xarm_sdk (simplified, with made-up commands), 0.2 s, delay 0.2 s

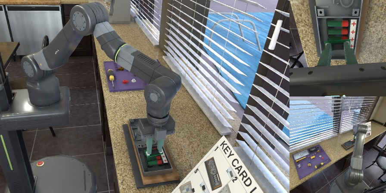R 472 -536 961, 0 1 -100, 100 7 0, 27. Base. Camera 261 -1140 1544, 23 83 -51, 97 -24 5
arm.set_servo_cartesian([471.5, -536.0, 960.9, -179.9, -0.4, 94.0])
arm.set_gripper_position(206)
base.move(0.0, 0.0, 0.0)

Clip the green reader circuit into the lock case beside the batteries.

arm.set_servo_cartesian([471.1, -579.2, 950.1, -179.8, 0.2, 89.2])
arm.set_gripper_position(4)
base.move(-0.1, 0.0, 0.0)
